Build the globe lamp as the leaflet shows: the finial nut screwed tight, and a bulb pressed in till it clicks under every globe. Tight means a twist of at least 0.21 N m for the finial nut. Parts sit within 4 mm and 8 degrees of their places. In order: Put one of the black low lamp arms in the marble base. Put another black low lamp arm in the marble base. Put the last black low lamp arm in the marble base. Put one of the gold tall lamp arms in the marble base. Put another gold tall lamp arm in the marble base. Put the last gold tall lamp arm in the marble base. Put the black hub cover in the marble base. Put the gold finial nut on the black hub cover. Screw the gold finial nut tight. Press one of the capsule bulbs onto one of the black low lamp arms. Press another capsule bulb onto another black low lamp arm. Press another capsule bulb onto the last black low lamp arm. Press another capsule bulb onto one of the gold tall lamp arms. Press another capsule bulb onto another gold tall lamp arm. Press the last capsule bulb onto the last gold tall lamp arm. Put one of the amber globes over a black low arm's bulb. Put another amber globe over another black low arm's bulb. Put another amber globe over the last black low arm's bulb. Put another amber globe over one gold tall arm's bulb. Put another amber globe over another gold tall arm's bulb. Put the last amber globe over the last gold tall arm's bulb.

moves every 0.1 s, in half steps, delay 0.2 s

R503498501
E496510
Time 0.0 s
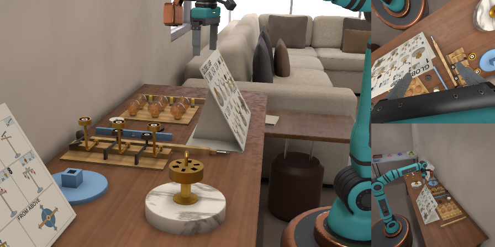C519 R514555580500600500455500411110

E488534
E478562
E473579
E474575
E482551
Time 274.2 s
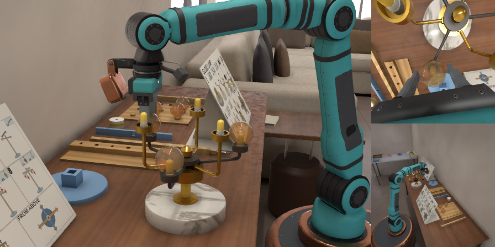C519 R477589504500600500486500401070

R504434501
R503428508
R501426534
R499432567
R500452601500498500500
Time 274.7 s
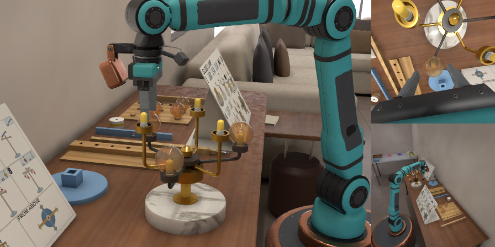C519 R477577506500600500486500401070

R499474623500498500503
R499496635
R496508640
R498518639
R498522637
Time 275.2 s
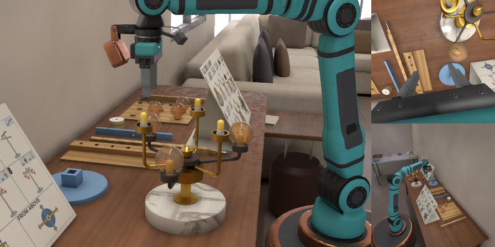C519 R476572531501600500487500401073

R498526637
R496528638
R498532637
R498532637
R498534635
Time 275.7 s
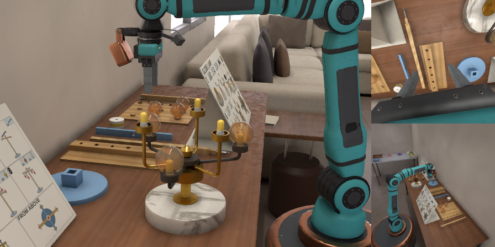C519 R475578560501600499487500401073

R498534635
R496536636500498502500
R497536635
R497538635
R497540635
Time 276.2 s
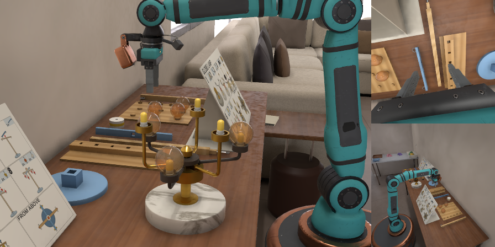C519 R474586589500600499488499401073

R496540635
R496538635
R496538635502498500500
R496540635
R496544635
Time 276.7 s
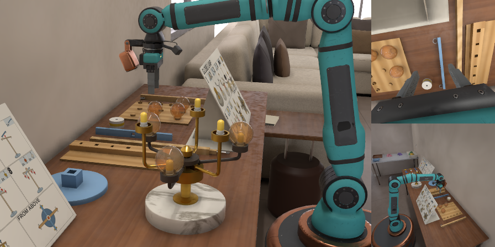C519 R473595618500600499488499401073

R497544633
R497546631
R496548625
R498546603
R499540577
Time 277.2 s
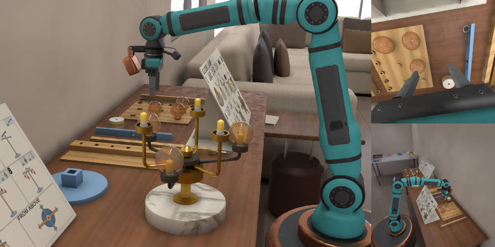C519 R472605646500600499489499401073

R499524542
R500512520
hold
R502498500
hold
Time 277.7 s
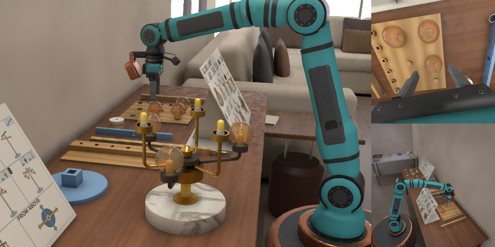C519 R472611656500600500489500401073

hold
hold
hold
R500498498
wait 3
R502518498
R502540498
R502558498
R502560500
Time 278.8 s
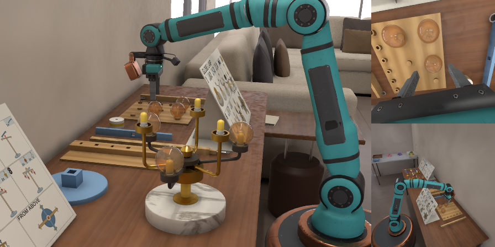C519 R471611656500600500489500401073

R502552500
R502542500
R502526500
R502512500
hold
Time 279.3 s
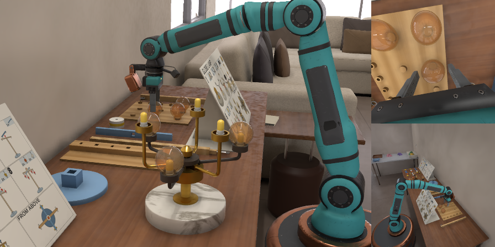C519 R471624656500600500489500401073

R502498500500500500481
hold
hold
hold
hold
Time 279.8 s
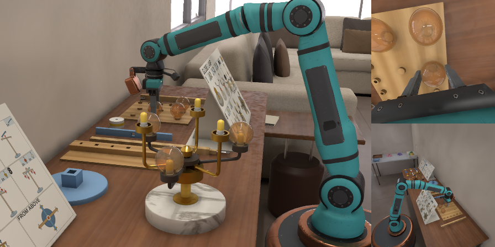C519 R471625656500600500489500401057

R502498498500500500496
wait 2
R502476498
R503452492
R510426467
R517414438
R524414411
R526420394
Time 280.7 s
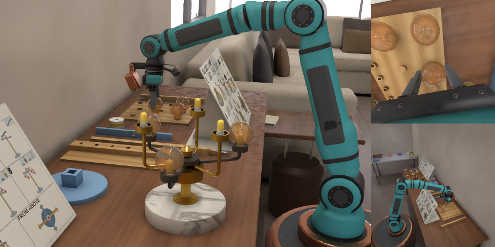C519 R472617653500600500489500401057

R529428386
R529432382
R531436380
R532438378
R532442378
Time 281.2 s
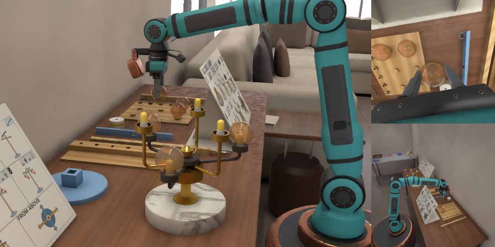C519 R477601630500600500489500401057

R532444378
R532446376
R532446376
R532446374
R532448376
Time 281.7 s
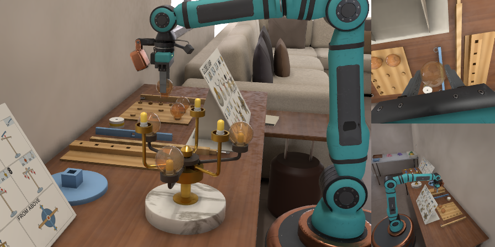C519 R484590604500600500489500401057

R532450376
R532450376
R532450374
R532448374
R534448373
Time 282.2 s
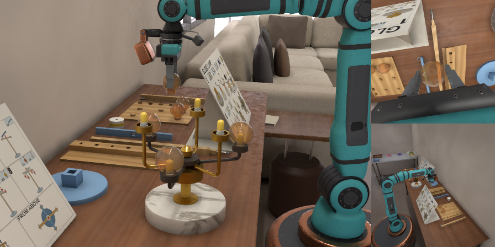C519 R490579577500600500489500401057

R534448373498498500500
R532450374
R532450374
R531450374
R533450374
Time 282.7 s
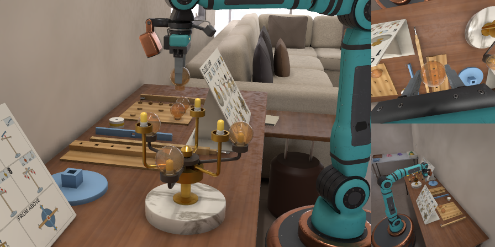C519 R497569550500600500490500401057

R533452374
R533452372
R533454372
R533456372
R533460370
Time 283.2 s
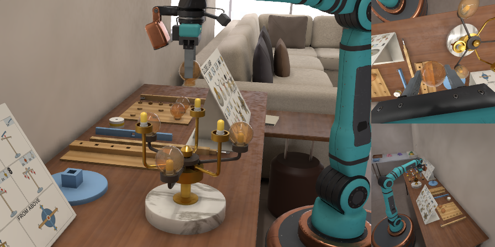C519 R504559523500600500490500401057

R533462370
R532466368
R534472368
R534480366
R534492366
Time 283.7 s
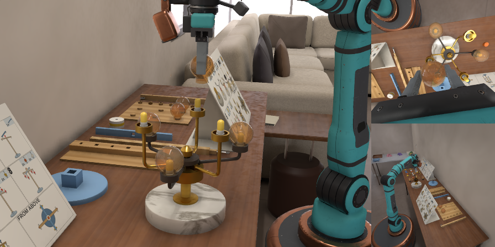C519 R510551495500600500490500401057

R533516372
R530538386
R522554417
R513556450
R506540479
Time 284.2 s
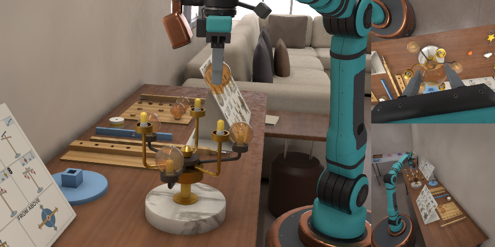C519 R517553468500600500490500401057

hold
hold
hold
hold
hold
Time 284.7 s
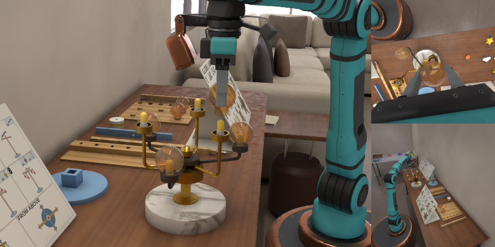C519 R518560464500600500490500401057

hold
R504496502
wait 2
R504516502
R502536502500500498500
R502548502
R502546502
R504534502
R504524502
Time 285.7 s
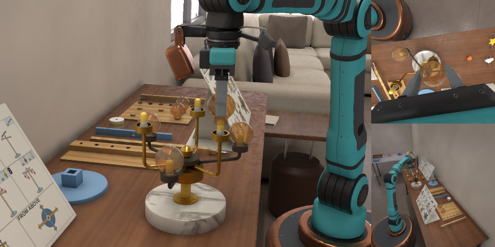C519 R518567464501600500490500401057

R504516502
R502514502
R502512502
R502510502
hold
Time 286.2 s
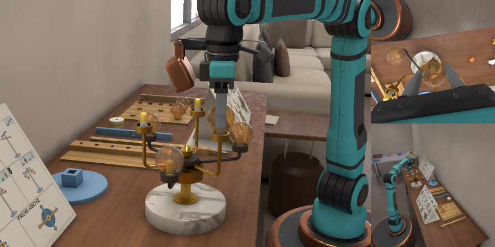C519 R518572464501600500490500401057

hold
hold
R504498500502500500513
hold
hold
R502498502
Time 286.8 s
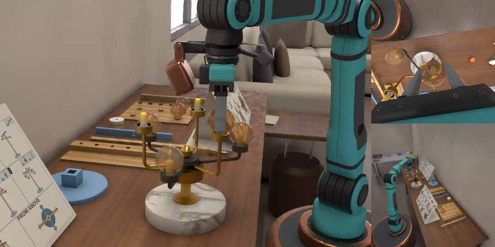C519 R518573464501600500490500401069

hold
hold
R502476502
R502456502
R502436502
R502428504
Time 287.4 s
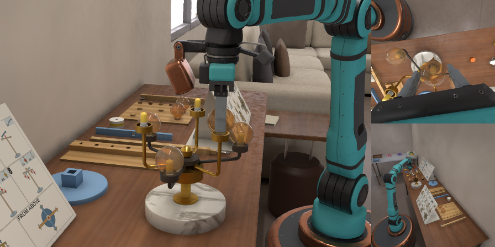C519 R518570464501600500490500401070

R500418522
R497414549
R495422583498500498500
R491440610
R489462628500502498500
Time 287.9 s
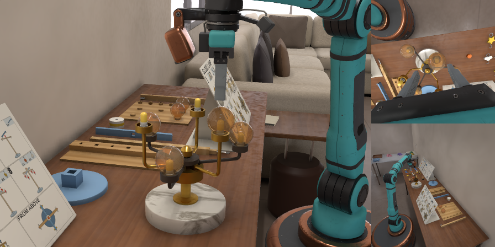C519 R517554471502600500490500401070

R490476634500502498500
R490488636502502496500
R489494636500500496503
R490500638
R490504638500502498500
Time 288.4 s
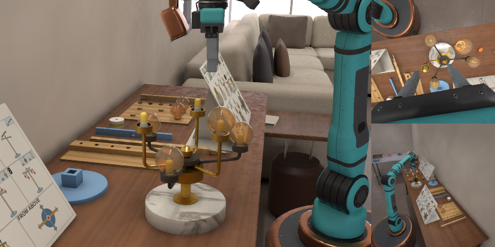C519 R514549499504600499489499401072

R490506638502502498500
R488510636502502498500
R488514636502500498500
R489514636502502498500
R489514638502502498500
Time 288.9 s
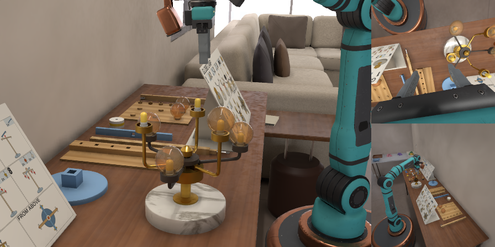C519 R511551528507600498488499401073

R487516637502502498500
R488516637501500496500
R488516637
R488518637502500498500
R488518637502502498500
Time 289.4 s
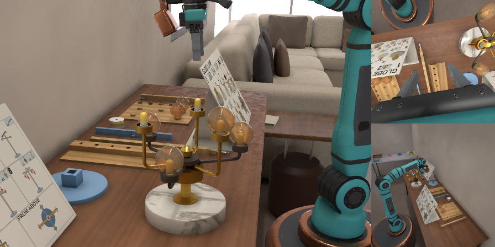C519 R508554557509600498487499401073

R488516637502502498500
R489516637499502496500
R488518639
R488518639501500496500
R488518637
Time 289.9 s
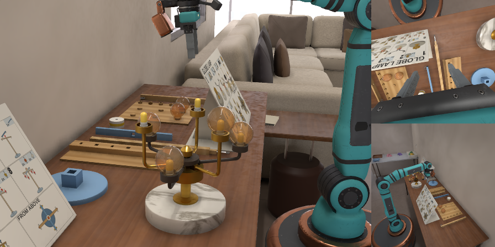C519 R505558586511599497485499401073

R488520635502500498500
R488522635502502498500
R488526637
R486530636501502496500
R488532633
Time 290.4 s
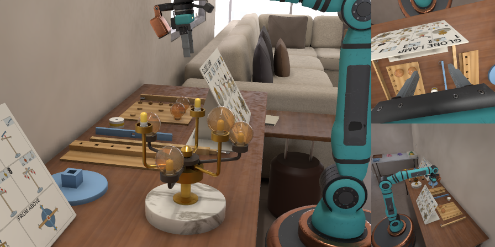C519 R502563615514599497485499401073

R487538632501500496500
R489544629
R488552628502500498500
R487558624502502498500
R487568620502502498500
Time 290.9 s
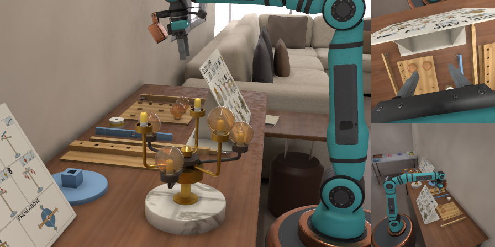C519 R499572643516599496484499401073

R488578611
R491592601502500498500
R493602588502500498500
R494614570502500498500
R495616552
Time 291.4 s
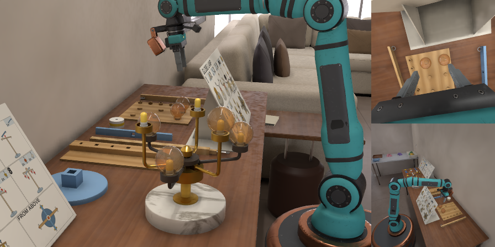C519 R497589666518598496483499401073

R497604531
R499580516
R501548506
hold
hold
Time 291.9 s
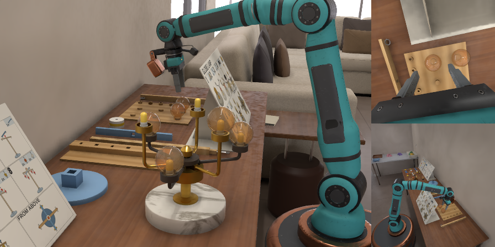C519 R496610674519598496483500401073

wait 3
R500498498
hold
hold
R504518497
R510540496
R511558496
R513560496
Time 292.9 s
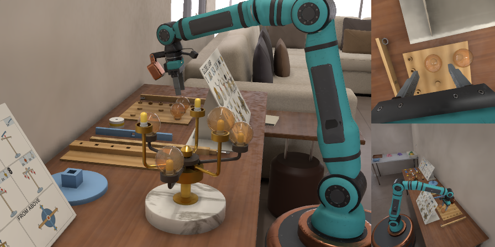C519 R496612674518598497483500401073

R511552496
R511542496
R508526499
hold
hold
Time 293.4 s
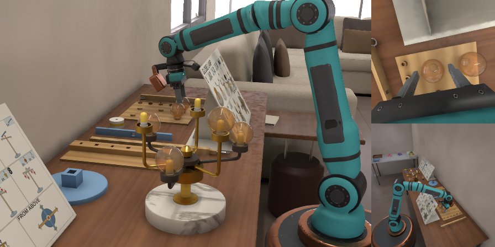C519 R498624673518598497483500401073

R500498498500500500481
hold
hold
hold
R502496500
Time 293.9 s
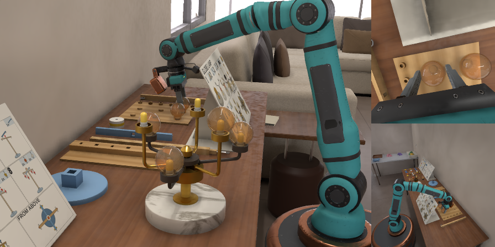C519 R498625673519598497483500401057

R502496500500500500496
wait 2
R502476498
R501450496
R500416486
R499394472
R497386448
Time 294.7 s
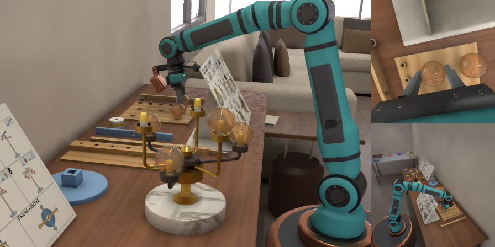C519 R498620673519598497483500401057

R493390424
R491406402
R489422388
R489438378
R488448372
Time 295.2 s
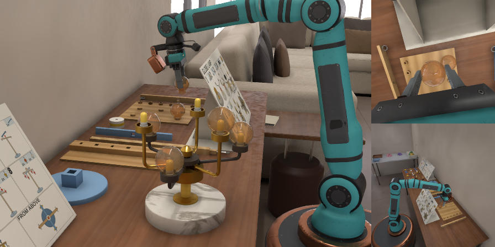C519 R497600661518598497483500401057

R490458368
R488464368500502500500
R489468366
R487470366
R488470364
